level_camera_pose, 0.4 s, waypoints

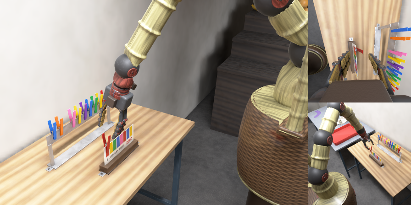R -154 621 981, -27 95 15, -83 -31 47, 64. Camera 819, 1 46 89, 100 -3 0
R461655495473595515417469547064

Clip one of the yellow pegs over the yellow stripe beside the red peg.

R435646524471595516418467546064
